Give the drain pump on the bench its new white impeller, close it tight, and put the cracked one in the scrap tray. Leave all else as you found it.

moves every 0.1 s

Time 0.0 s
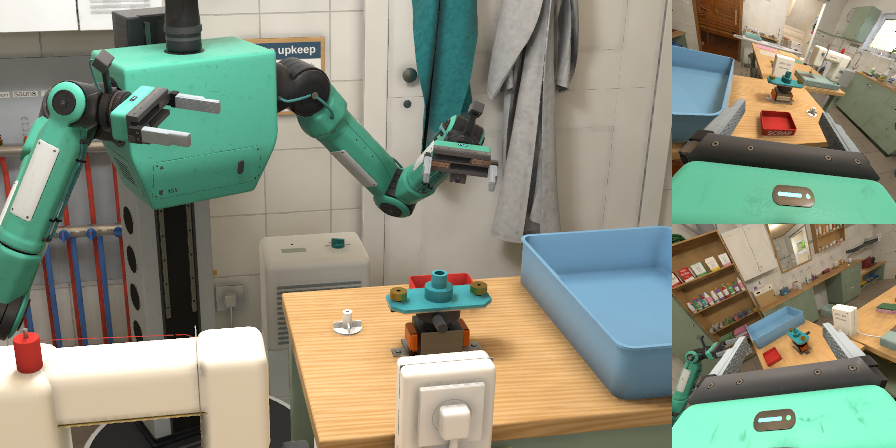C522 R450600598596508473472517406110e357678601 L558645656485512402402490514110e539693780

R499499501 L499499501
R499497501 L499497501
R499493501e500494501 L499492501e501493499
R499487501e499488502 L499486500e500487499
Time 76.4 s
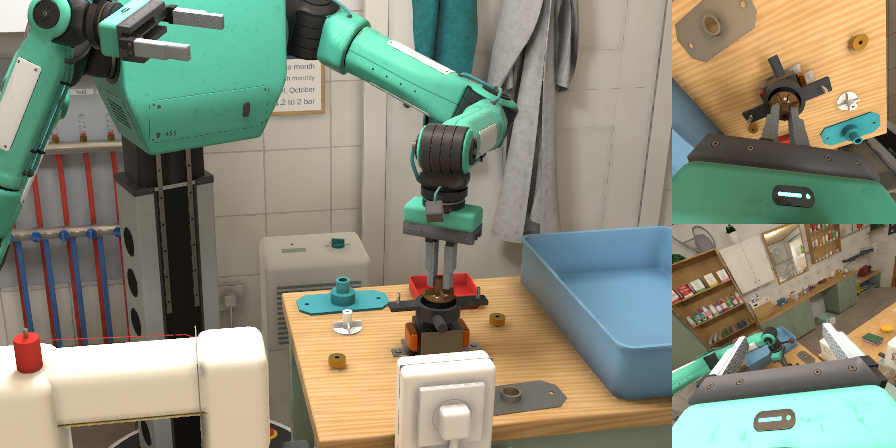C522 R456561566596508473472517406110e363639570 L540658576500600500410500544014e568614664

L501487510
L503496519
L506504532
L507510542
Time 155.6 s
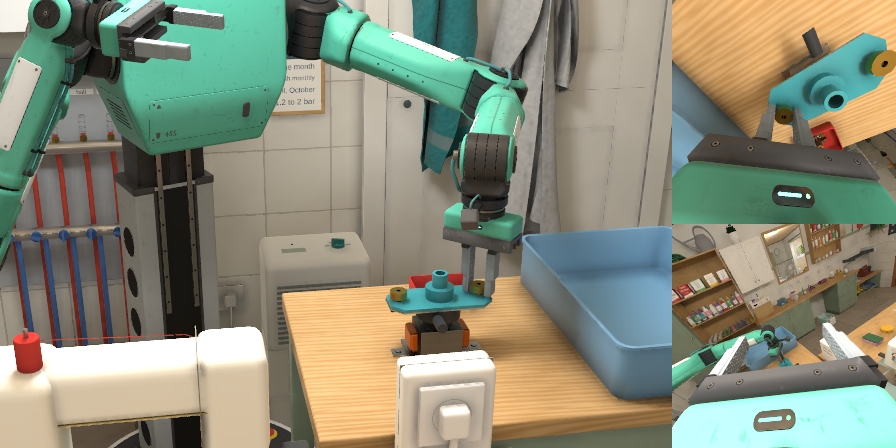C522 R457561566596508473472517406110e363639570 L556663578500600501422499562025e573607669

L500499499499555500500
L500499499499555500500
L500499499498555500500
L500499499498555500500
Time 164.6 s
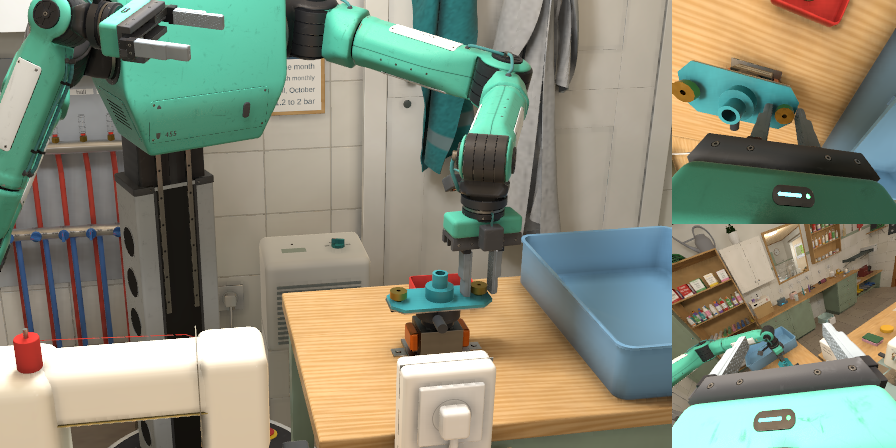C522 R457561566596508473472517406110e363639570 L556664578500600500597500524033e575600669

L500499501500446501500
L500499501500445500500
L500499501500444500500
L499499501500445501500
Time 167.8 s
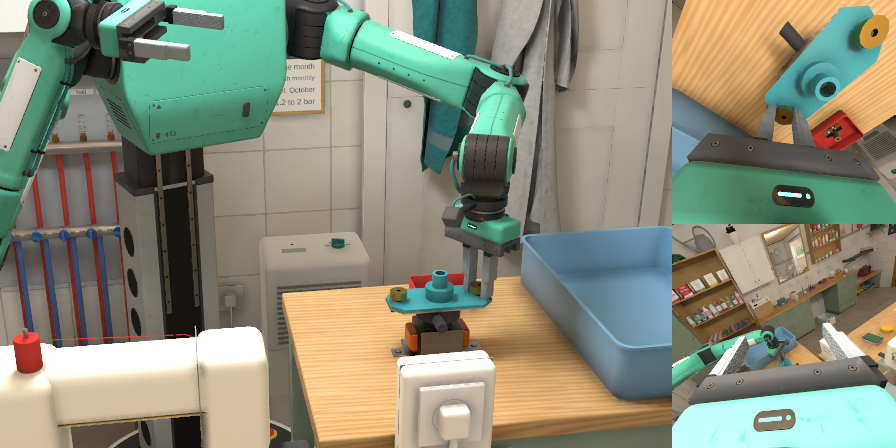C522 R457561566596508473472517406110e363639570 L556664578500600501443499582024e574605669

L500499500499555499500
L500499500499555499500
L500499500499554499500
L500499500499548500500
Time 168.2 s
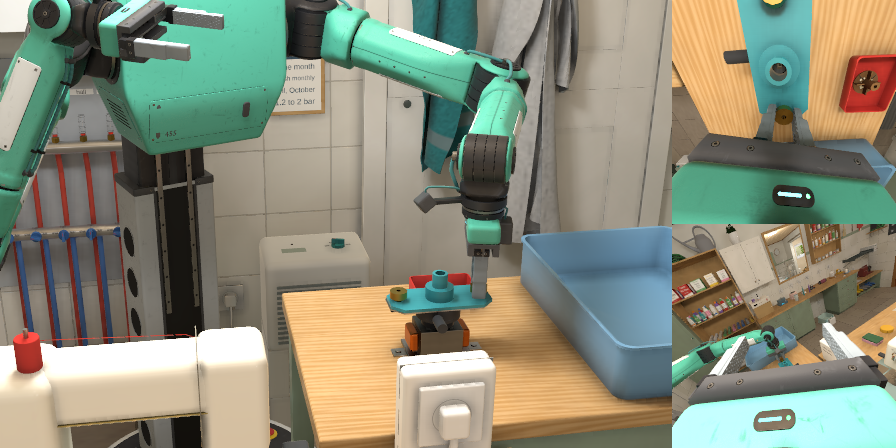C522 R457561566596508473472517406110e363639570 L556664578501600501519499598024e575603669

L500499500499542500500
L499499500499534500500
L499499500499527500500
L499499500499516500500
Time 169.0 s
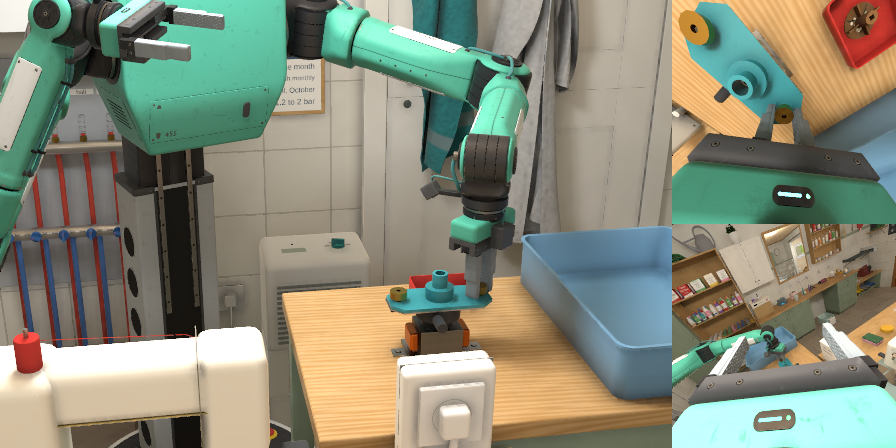C522 R457561566596508473472517406110e363639570 L556664578500600500568500573025e575601669

L499499500499525500500
L499499501499526500500
L499499501500521500500
L499499501500512500500
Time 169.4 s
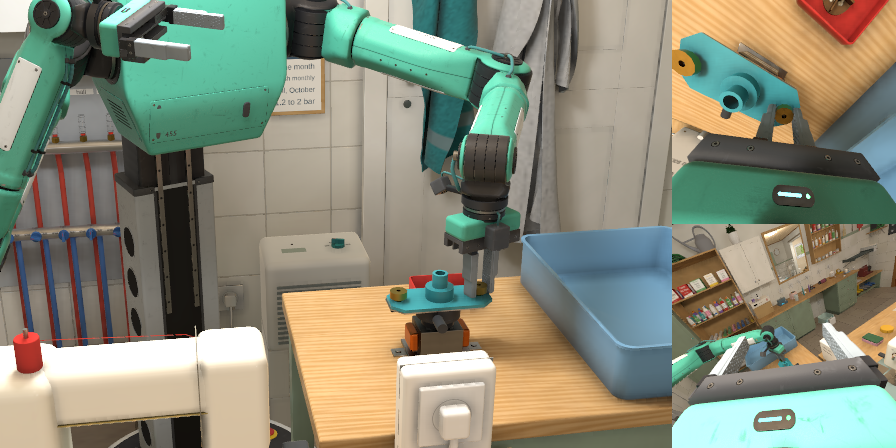C522 R457561566596508473472517406110e363639570 L556664578500600500588500547024e575601669

hold
hold
L499499501500503500514
hold
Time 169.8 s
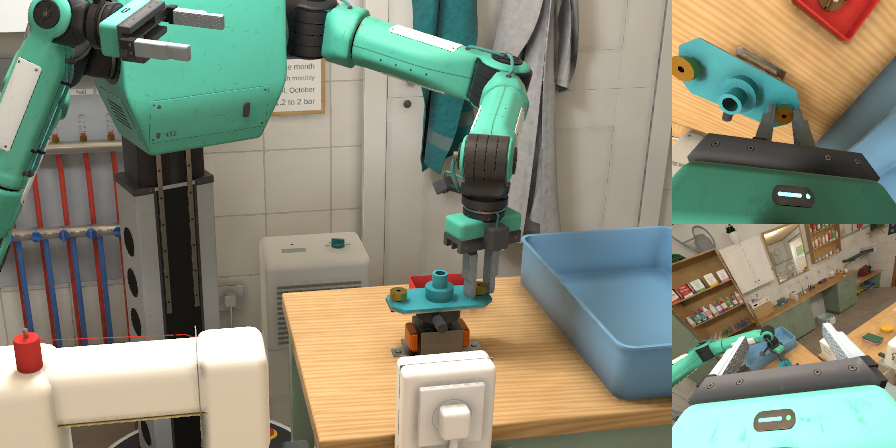C522 R457561566596508473472517406110e363639570 L556664578500600500590500544034e575600669

hold
hold
hold
hold
L499490501499499500500
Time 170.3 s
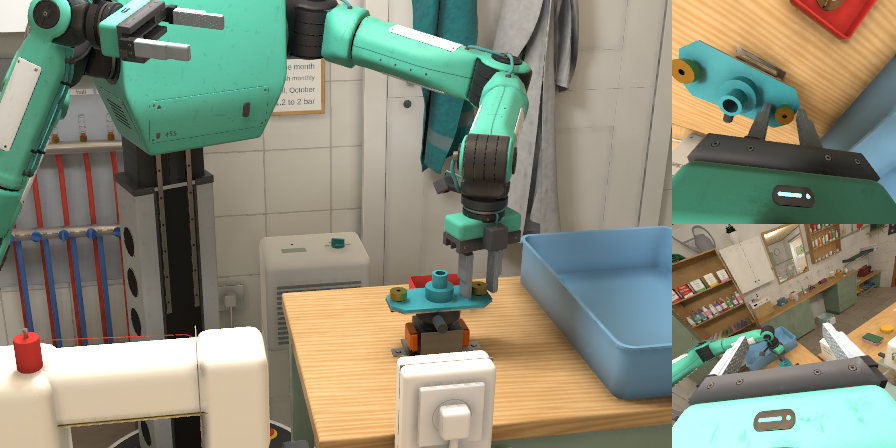C522 R457561566596508473472517406110e363639570 L556664578500600500591500542038e575600669

L499480501498496501506
L498475502495485503500
L498476503491473506508
L497477505488465510500
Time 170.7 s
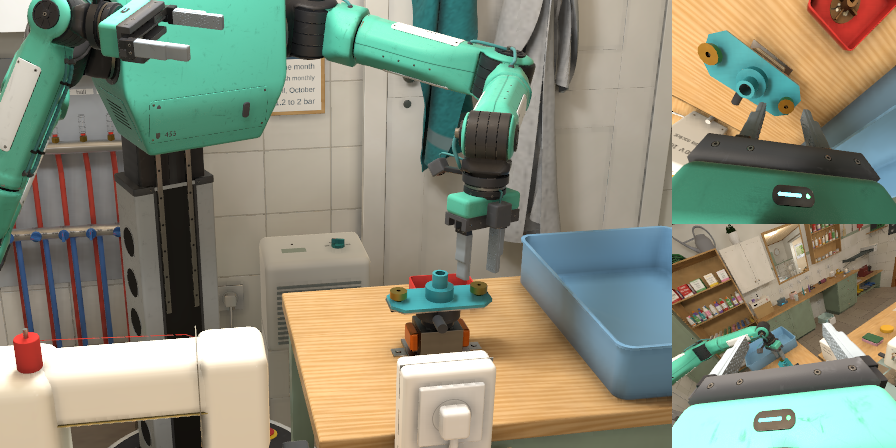C522 R456561566596508473472517406110e363639570 L555656578498600494583505556052e578598674

L497479508487461513507
L496482510488460516500
L496484510489460519508
L495486510491462521500
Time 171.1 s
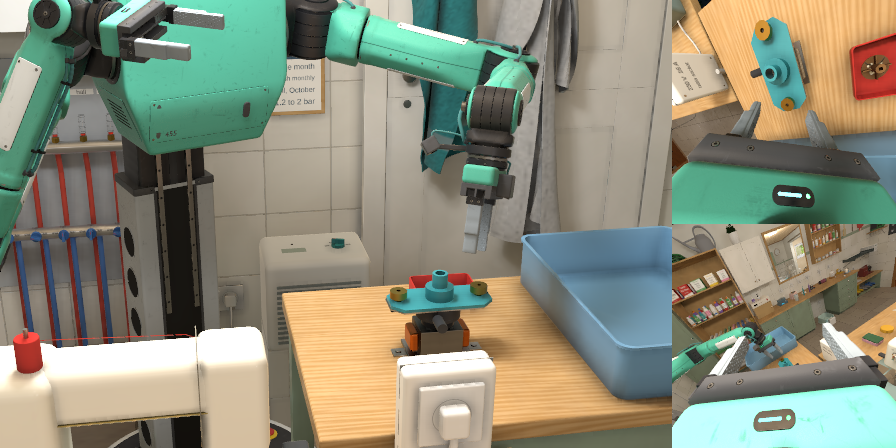C522 R457561566596508473472517406110e363639570 L554647581486594468527534590067e583601689

L495487511492462523507
L495488512492463526500
L495488513493466527506
L495488514494467529500
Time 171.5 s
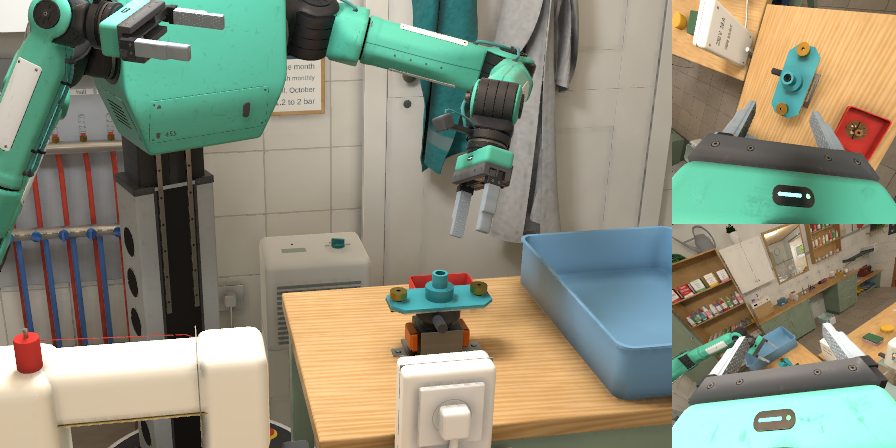C522 R457561566596508473472517406110e363639570 L552642586476582448462542582080e584605706

L495488515495469531500
L494488517496471533500
L494488518497474533500
L495493516498480527500
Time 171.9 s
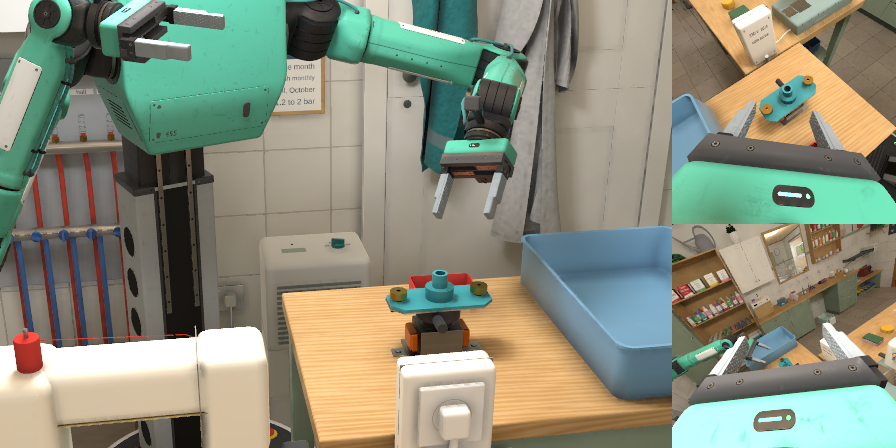C522 R457561566596508473472517406110e363639570 L550637593468565430416515552080e584606723

L496498513498487519500
L497499507499493511500
L499499503
Le501497498
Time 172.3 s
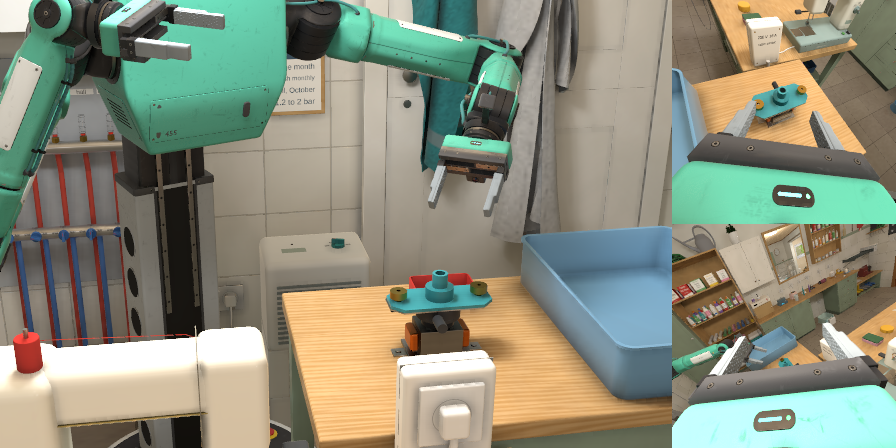C522 R457561566596508473472517406110e363639570 L549636597467557425409499540080e583605730

hold
hold
hold
hold
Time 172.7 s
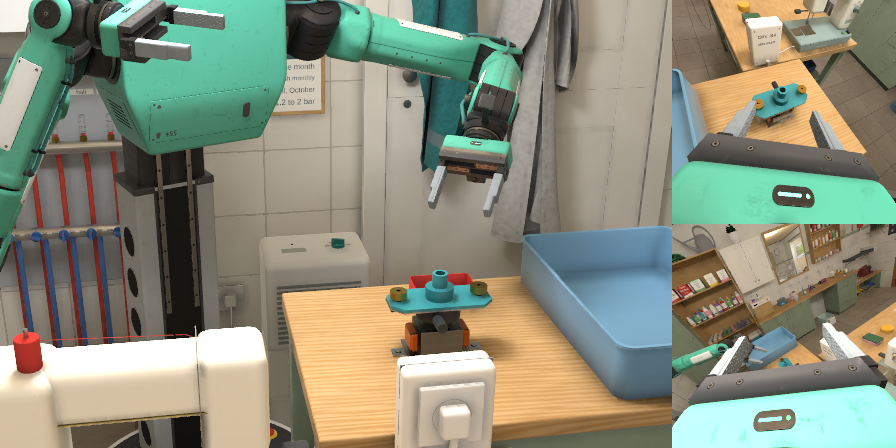C522 R457561566596508473472517406110e363639570 L549636597466557425409499541080e583604730

hold
hold
hold
hold
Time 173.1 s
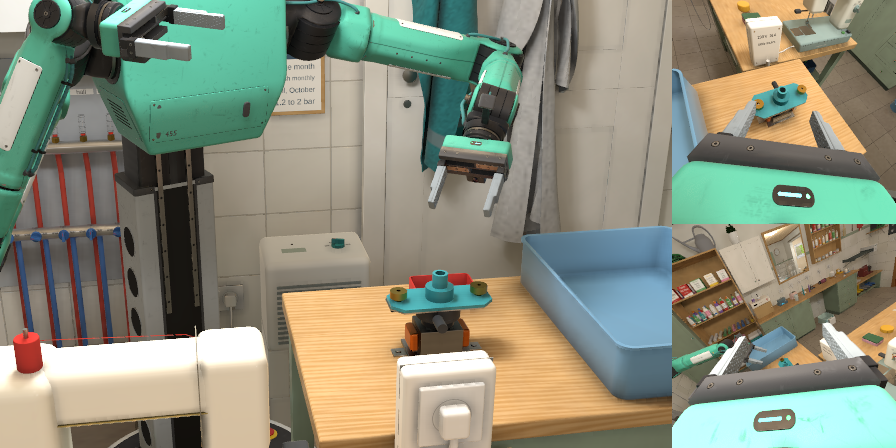C522 R457561566596508473472517406110e363639570 L549636597466558425409500541080e583605730

hold
hold
hold
hold
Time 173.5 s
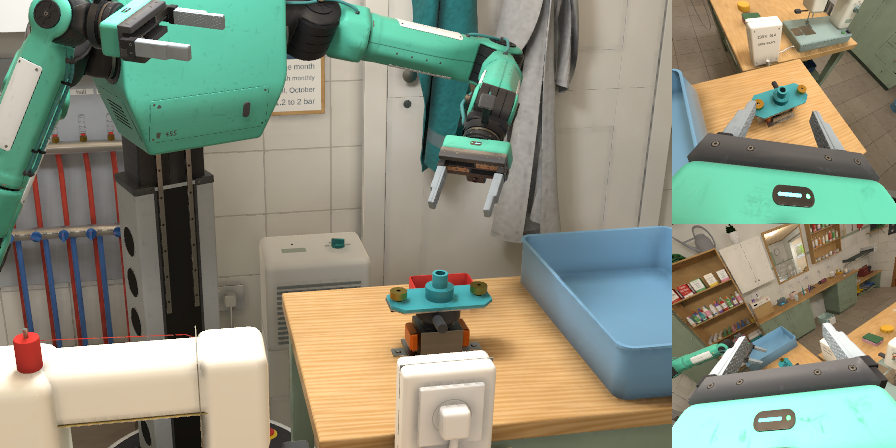C522 R457561566596508473472517406110e363639570 L549636597466558425409500541080e583605730

done
